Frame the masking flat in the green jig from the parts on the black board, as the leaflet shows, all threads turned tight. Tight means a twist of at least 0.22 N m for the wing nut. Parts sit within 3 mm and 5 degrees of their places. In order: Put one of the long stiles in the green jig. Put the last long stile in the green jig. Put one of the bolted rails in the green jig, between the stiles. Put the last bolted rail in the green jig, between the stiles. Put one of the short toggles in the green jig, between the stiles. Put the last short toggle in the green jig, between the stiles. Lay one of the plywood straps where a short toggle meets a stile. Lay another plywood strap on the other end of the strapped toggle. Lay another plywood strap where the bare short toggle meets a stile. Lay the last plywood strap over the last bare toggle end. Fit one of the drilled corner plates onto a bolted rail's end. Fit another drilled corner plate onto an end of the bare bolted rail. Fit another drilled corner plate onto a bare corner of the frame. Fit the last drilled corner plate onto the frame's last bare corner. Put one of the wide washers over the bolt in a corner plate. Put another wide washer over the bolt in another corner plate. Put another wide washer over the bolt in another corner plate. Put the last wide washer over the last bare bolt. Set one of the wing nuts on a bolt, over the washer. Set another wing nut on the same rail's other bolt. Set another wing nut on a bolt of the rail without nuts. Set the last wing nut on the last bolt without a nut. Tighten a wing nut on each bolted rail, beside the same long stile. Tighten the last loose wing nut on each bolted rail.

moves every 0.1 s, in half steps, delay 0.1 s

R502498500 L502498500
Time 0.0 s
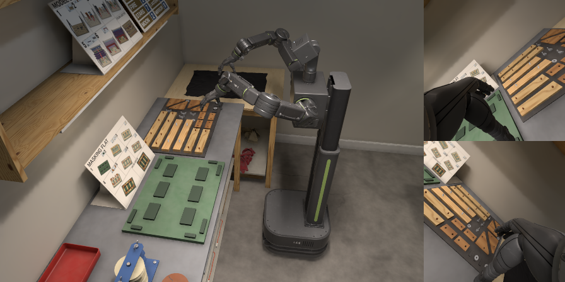C537 R515730730500600500401500515081t513490603i518589604m503590605r489590602l476588586e599692772 L492732635500600500599500485081t513510603i518411604m503410605r489410602l476412586e553688565

hold
Ri501500500r500491501l500498501
Rm501500500r500464495l502480506
Ri502500500m502500500r502446473l505455497
Rr502455456l506448474
Rl504465460
hold
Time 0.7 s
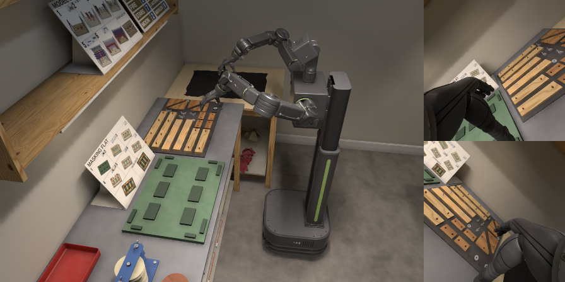C537 R515729730500600500401500515081t513490603i519589604m505590605r491537579l480545584e599692772 L491732635500600500599500485081t513510603i518411604m503410605r489410602l476412586e553688565

Rl500499486
Rr500500498l501500498
Rr500500498l501500498 B502502503
Rl500501498 B507507510
Rr500500498 B514515519
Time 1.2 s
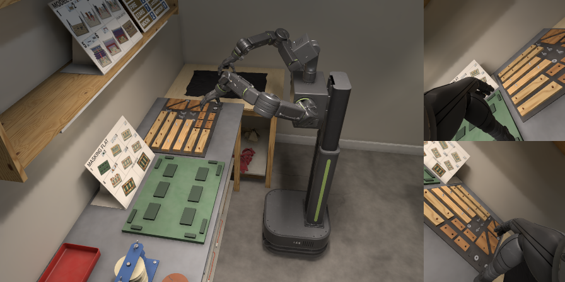C537 R515729730500600500401500514081t513489603i520589604m505590605r491533559l482532552e599692772 L492732635500600500599500486081t513510603i518411604m503410605r489410602l476412586e553688565

B521523529
R495500488 L495504488 B527531539
Rr500500499 B532537547
B536543554
B539547559
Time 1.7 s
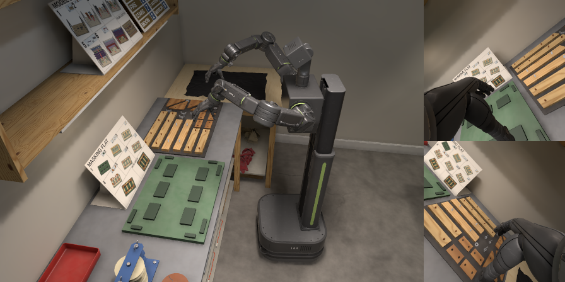C537 R493730704500600500400500503081t513489603i520589604m505590605r491533557l482533550e571691755 L481732606500600500600500497081t513510603i518411604m503410605r489410602l476412586e551688544

Rr500501499 B542551563
B544553566
B545554567
B544553567
B542551564
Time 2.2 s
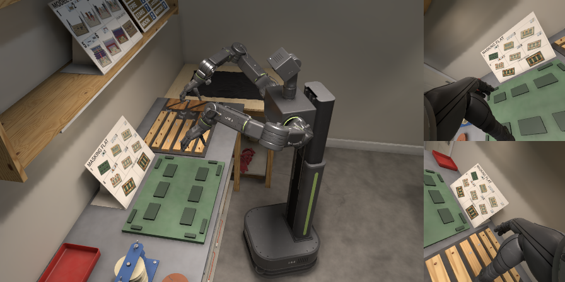C537 R461730645500600500402500479081t513489603i520589604m505590605r491534555l482533550e525692714 L471732548500600500598500521081t513510603i518411604m503410605r489410602l476412586e554688503

B540548560
B537543555
B533538549
B527531540
B521524531
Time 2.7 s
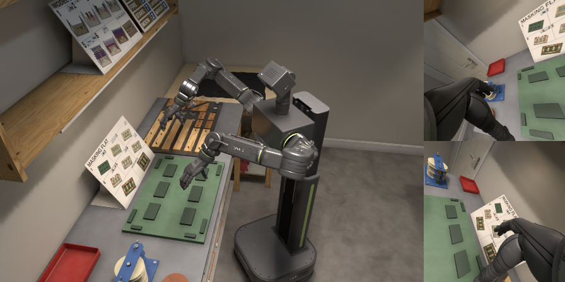C537 R444729586500600500409500459081t513489603i520589604m505590605r491534555l482533550e492692668 L475732493500600500591500541081t513510603i518411604m503410605r489410602l476412586e565688468

B515517522
B509509512
hold
hold
hold
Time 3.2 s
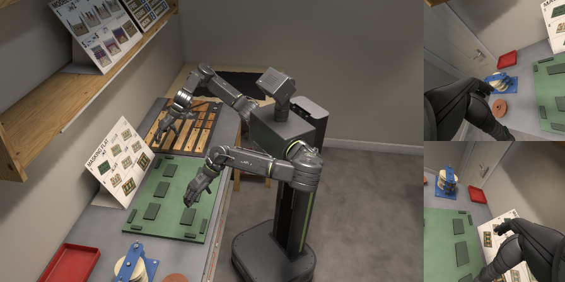C537 R441729566500600500412500453081t513489603i520589604m505590605r491534555l482533550e483692651 L479732475500600500588500547081t513510603i518411604m503410605r489410602l476412586e570688457

hold
hold
hold
hold
hold
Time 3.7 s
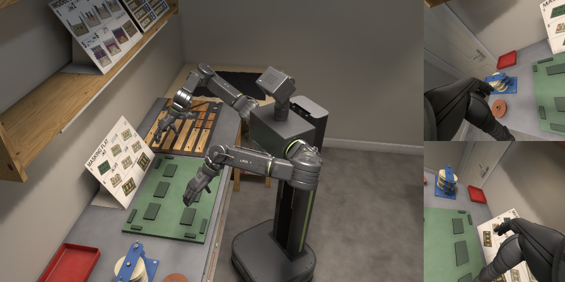C537 R441730566500600500412500453081t513489603i520589604m505590605r491534555l482533550e483692651 L479732476500600500588500547081t513510603i518411604m503410605r489410602l476412586e570688457

hold
R506502497496502496500
R511506491487504487500
R522512482473510473500
R536516474455518454500
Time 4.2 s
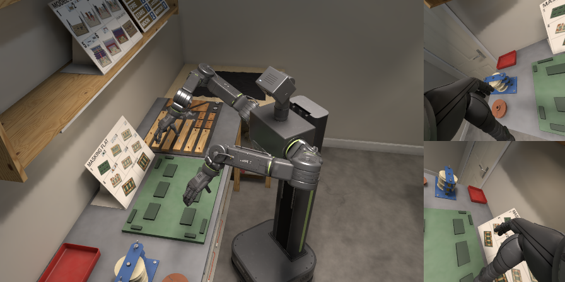C537 R442730566502600498412501453081t513489603i520589604m505590605r491534555l482533550e483692651 L479732476500600500588500547081t513510603i518411604m503410605r489410602l476412586e570688457

R547514465439528436500e497540526
R552502461423538415500e499550534
R550482457409550397500e504558542
R539458464399562375500
R512430479391576356500
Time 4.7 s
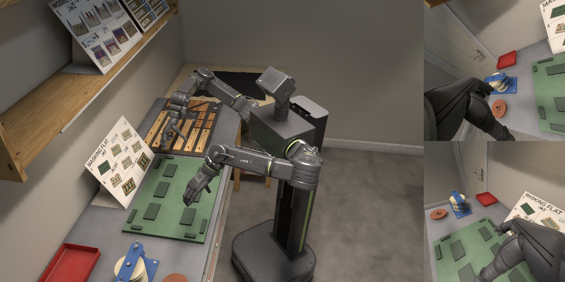C537 R451731557540579453409526466081t513489603i520589604m505590605r491534555l482533550e483700657 L479732476500600500588500547081t513510603i518411604m503410605r489410602l476412586e570688457

R475410507385586335500
R430402543381592317500
R382414590378596303500
R345444642375598293500
R326490692368598288500
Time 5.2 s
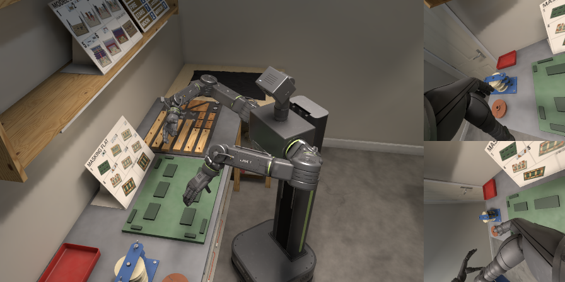C537 R444711558521468407459583462081t513489603i520589604m505590605r491534555l482533550e488717669 L479732476500600500588500547081t513510603i518411604m503410605r489410602l476412586e570688457

R329546734364598289500
R355602762359598293500
R399646771355600301500
R452676766357602315500
R509696766358608331500e613512545
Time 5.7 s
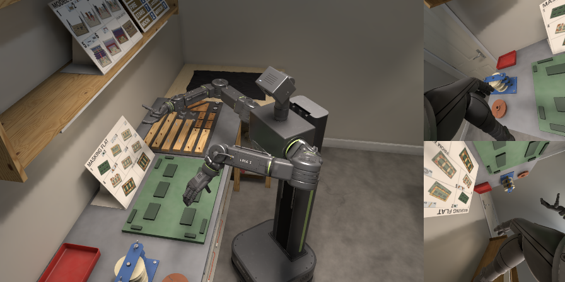C537 R408720605405472484509524403081t513489603i520589604m505590605r491534555l482533550e506729682 L479732476500600500588500547081t513510603i518411604m503410605r489410602l476412586e570688457

R566708775362620347500e627508540
R620700771370632364500e640496534
R657678746382636383500e641492524
R675642702398630404500e628484513
R672608656416618422500
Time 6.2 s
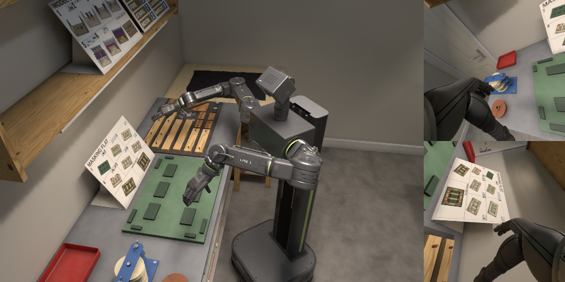C537 R421764661446579528424468443081t513489603i520589604m505590605r491534555l482533550e532730689 L479732476500600500588500547081t513510603i518411604m503410605r489410602l476412586e570688457

R652576613436600440500
R622550578453578454500
R587530548469552469500
R551514525482530482500
hold
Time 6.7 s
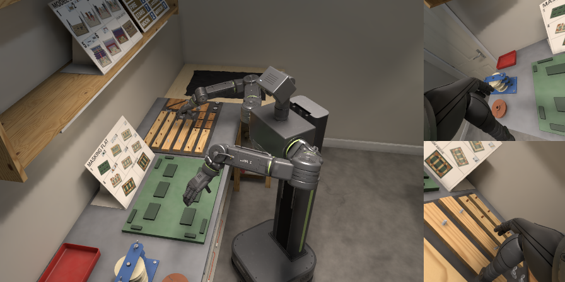C537 R451781684496600503401496514081t513489603i520589604m505590605r491534555l482533550e550728689 L479732476500600500588500547081t513510603i518411604m503410605r489410602l476412586e569688457

hold
hold
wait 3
R504498500
R506496497
hold
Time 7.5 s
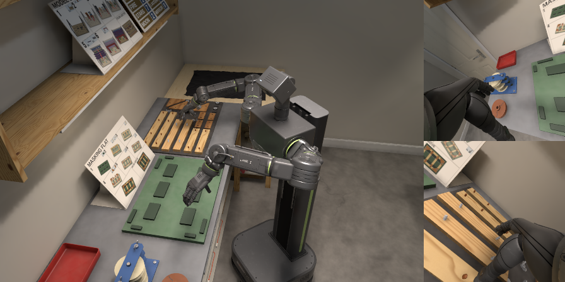C537 R454782685500600500402500520081t513489603i520589604m505590605r491534555l482533550e551727689 L479732476500600500588500547081t513510603i518411604m503410605r489410602l476412586e569688457

hold
R502498500
hold
hold
R486498501t500504501i500493501m500496500 L519508490500502500500
R464498506t500509501i500488501m500491500 L540516482500506500500
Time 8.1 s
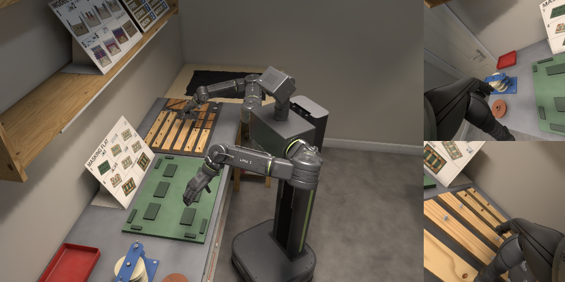C537 R454782685500600500402500520081t513489603i520589604m505590605r491534555l482533550e551727689 L479732476500600500588500547081t513510603i518411604m503410605r489410602l476412586e569688457

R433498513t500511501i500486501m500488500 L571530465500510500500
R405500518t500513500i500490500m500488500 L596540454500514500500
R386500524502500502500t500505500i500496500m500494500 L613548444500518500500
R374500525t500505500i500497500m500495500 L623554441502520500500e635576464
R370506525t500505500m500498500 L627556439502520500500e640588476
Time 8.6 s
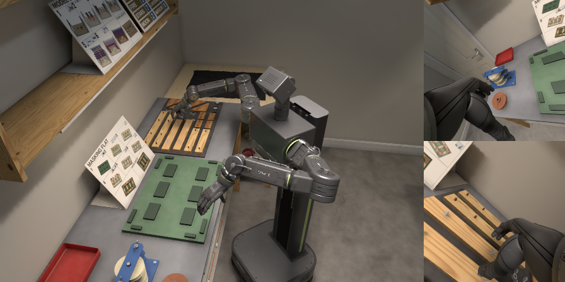C537 R438782689501600499402501519059t513503604i520573605m505575605r491534555l482533550e537727690 L494739468500600500592501540081t513510603i518411604m503410605r489410602l476412586e584696450

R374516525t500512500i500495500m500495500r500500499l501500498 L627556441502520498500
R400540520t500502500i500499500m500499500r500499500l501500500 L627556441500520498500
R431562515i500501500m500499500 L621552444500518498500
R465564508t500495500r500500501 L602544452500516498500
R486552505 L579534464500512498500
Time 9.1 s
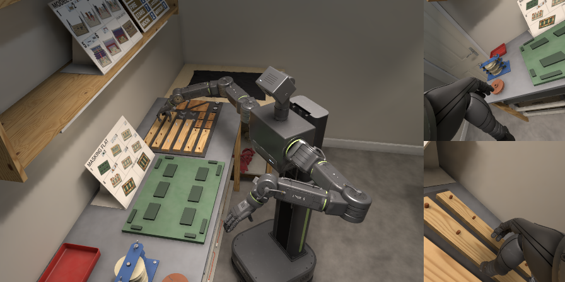C537 R416789693501600499402501519051t513508605i520571606m505572605r492533555l482533550e513728685 L519750456499600500596501527081t513510603i518411604m503410605r489410602l476412586e613717447

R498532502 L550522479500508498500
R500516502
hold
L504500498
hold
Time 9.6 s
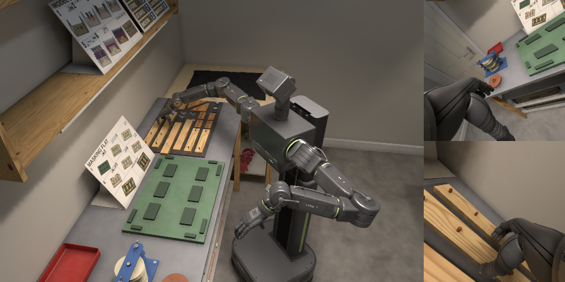C537 R415795693500600500402500520053t513507605i520572606m505572605r492534556l482533550e509728683 L527754453500600500597500522081t513510603i518411604m503410605r489410602l476412586e622727450

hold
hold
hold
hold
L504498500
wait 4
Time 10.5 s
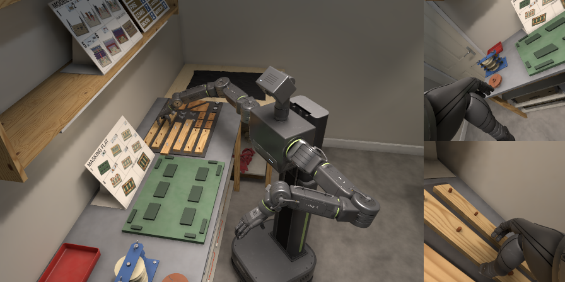C537 R415795693500600500402500520053t513507605i520572606m505572605r492534556l482533550e509728683 L527753452500600500597500522081t513510603i518411604m503410605r489410602l476412586e623727450

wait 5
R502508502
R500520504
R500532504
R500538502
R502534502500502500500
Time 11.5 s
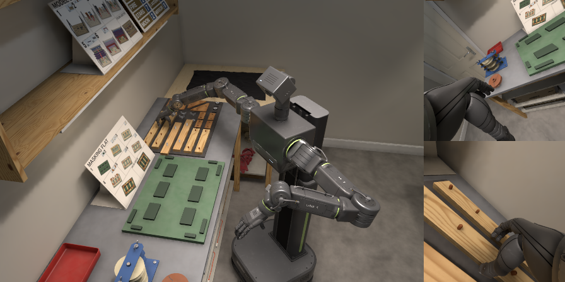C537 R415798693500600500402500520053t513507605i520572606m505572605r492534556l482533550e508728683 L527753452500600500597500522081t513510603i518411604m503410605r489410602l476412586e623727450

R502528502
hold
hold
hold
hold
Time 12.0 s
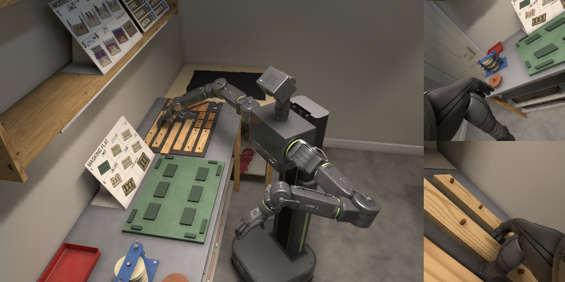C537 R415803694500600500402500520053t513507605i520572606m505572605r492534556l482533550e506729682 L527753452500600500597500522081t513510603i518411604m503410605r489410602l476412586e623727450

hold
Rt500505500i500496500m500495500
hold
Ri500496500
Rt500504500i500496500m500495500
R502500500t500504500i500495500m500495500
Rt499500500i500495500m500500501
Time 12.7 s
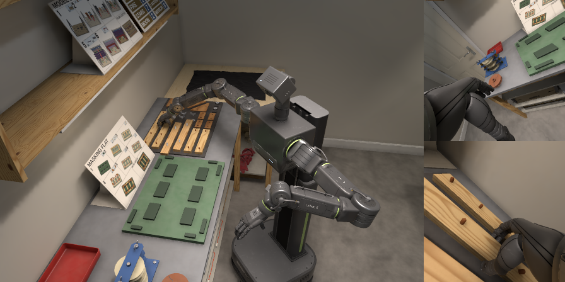C537 R415803694500600500402500520044t513511605i520568606m505566605r492534556l482533550e506729682 L527753452500600500597500522081t513510603i518411604m503410605r489410602l476412586e623727450

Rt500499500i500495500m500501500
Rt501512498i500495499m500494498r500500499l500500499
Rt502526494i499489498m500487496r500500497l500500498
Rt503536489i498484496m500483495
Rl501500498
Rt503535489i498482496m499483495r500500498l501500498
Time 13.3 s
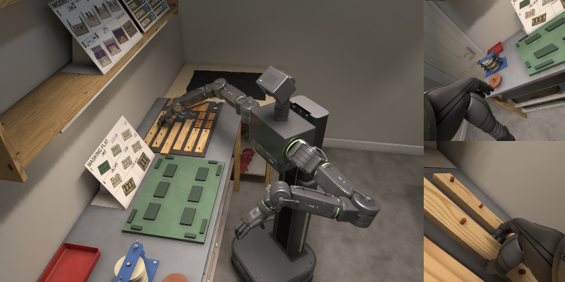C537 R415803694500600500402500520038t513513604i520564605m506564605r492534553l482533549e505729682 L527753453500600500597500522081t513510603i518411604m503410605r489410602l476412586e623727450

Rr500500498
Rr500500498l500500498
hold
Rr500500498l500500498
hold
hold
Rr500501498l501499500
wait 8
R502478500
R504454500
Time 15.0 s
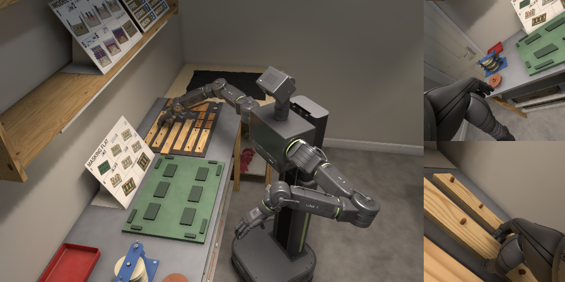C537 R415803694500600500402500520038t512513604i519564605m505564605r492534549l483532545e505729682 L527753452500600500597500522081t513510603i518411604m503410605r489410602l476412586e623727450

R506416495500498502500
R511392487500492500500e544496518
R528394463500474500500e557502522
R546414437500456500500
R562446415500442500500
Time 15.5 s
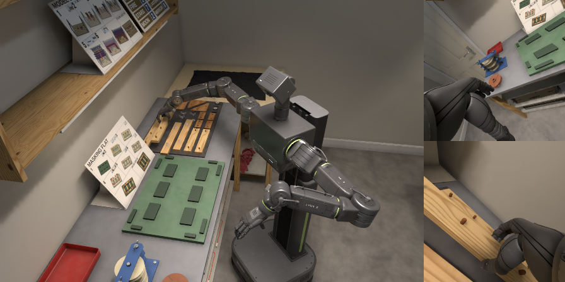C537 R416789692500600500401500516038t513513605i519564605m505564605r492534549l483532545e512728685 L527753453500600500597500522081t513510603i518411604m503410605r489410602l476412586e623727450

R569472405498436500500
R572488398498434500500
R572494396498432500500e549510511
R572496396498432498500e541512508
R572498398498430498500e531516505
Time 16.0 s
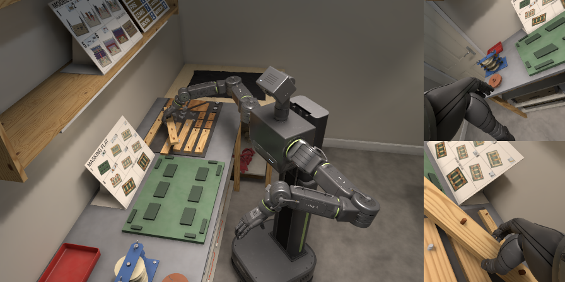C537 R429782673499600501403499474038t513513605i519564605m505564605r492534549l483532545e525729688 L527753453500600500597500522081t513510603i518411604m503410605r489410602l476412586e623727450

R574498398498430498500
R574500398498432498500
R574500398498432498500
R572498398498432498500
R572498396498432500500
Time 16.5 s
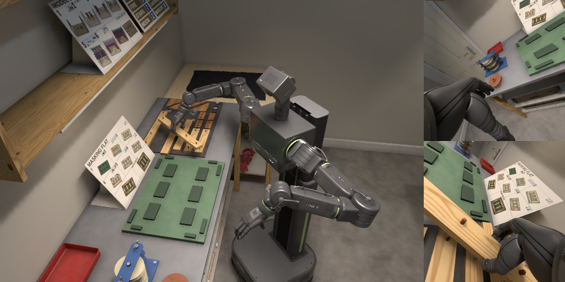C537 R443782653500600501426500433038t513513605i519564605m505564605r492534549l483532545e530731689 L527753453500600500597500522081t513510603i518411604m503410605r489410602l476412586e623727450

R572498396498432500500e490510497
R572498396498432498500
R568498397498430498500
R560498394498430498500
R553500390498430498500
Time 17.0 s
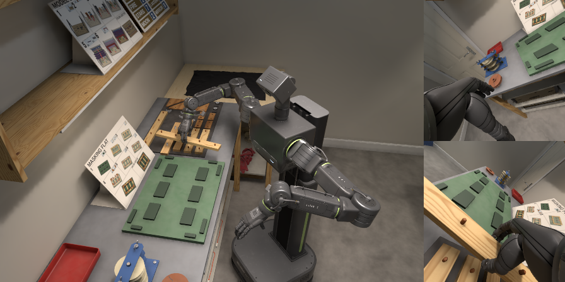C537 R457782632500600500465500406038t513513605i519564605m505564605r492534549l483532545e528732689 L527753452500600500597500522081t513510603i518411604m503410605r489410602l476412586e623727450

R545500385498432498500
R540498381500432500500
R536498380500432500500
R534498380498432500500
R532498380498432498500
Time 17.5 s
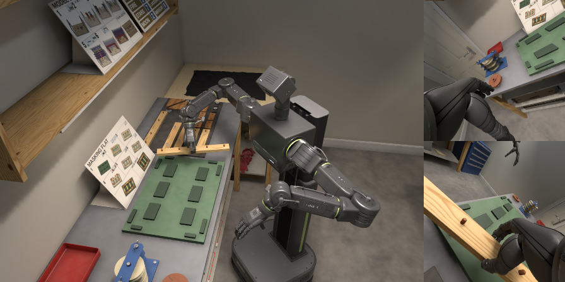C537 R466782609500600501512501401038t513513605i519564605m505564605r492534549l483532545e511729684 L527753452500600500597500522081t513510603i518411604m503410605r489410602l476412586e623727450

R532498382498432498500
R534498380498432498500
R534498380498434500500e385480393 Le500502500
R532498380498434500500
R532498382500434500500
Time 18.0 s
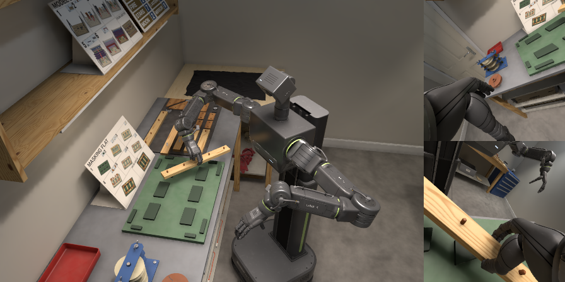C537 R472782585500600500557500418038t513513605i519564605m505564605r492534549l483532545e487726668 L527753452500600500597500522081t513510603i518411604m503410605r489410602l476412586e623727450

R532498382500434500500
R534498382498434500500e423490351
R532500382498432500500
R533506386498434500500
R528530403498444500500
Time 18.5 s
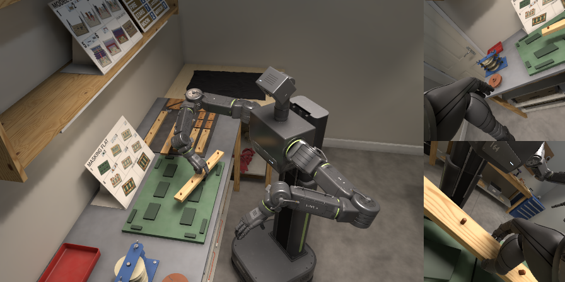C537 R477782560500600501588500453038t513513605i519564605m505564605r492534549l483532545e468723640 L527753452500600500597500523081t513510603i518411604m503410605r489410602l476412586e623727450

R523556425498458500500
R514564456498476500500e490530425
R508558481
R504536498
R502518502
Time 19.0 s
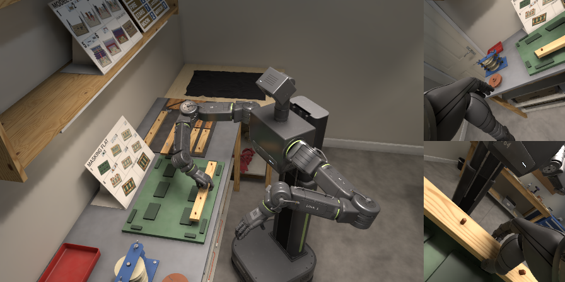C537 R481791546501600501598499479038t513513605i519564605m505564605r492534549l483532545e464728618 L527753452500600500597500522081t513510603i518411604m503410605r489410602l476412586e623727450

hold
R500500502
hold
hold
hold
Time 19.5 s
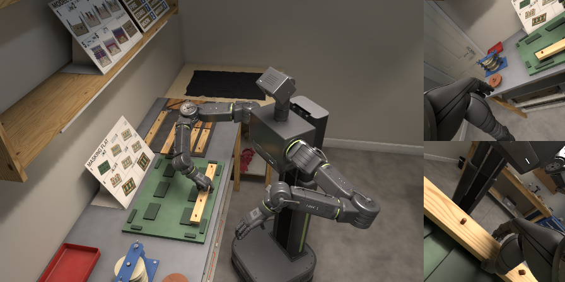C537 R481794545501600500598499479038t513513605i519564605m505564605r492534549l483532545e464729618 L527753452500600500597500522081t513510603i518411604m503410605r489410602l476412586e623727450

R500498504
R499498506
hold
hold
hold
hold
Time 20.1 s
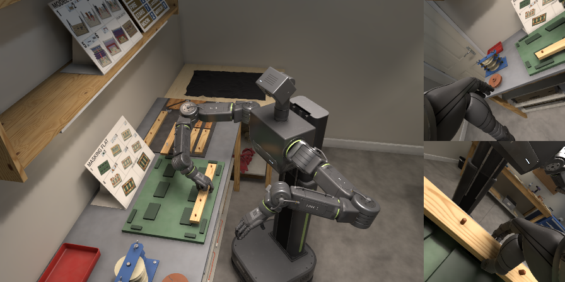C537 R481794546500600500598500479038t513513605i519564605m505564605r492534549l483532545e464729618 L527753452500600500597500522081t513510603i518411604m503410605r489410602l476412586e623727451

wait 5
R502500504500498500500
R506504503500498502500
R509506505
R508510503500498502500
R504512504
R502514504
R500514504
